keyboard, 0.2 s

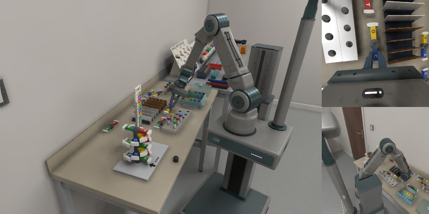R 81 653 1302, -36 91 -21, -88 -26 40, 14. Base. Camera 1491, 1 46 89, 100 -2 0

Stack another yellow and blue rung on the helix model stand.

> a8 r41 s13 e4 l1 x14
